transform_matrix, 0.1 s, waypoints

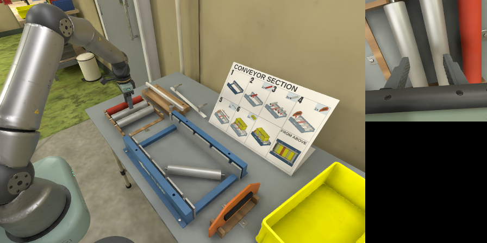R 479 368 89, -5 -1 -100, 13 99 -1, 54. Base. Camera 227 -476 657, 42 63 -65, 80 -60 -6
matrix: -0.991 0.126 -0.049 0.479 0.126 0.992 -0.005 0.368 0.048 -0.011 -0.999 0.089; gripper: 0.054
base: 0.000 0.000 0.000

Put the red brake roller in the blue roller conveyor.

matrix: -1.000 -0.004 -0.003 0.482 -0.004 1.000 -0.001 0.451 0.003 -0.001 -1.000 0.080
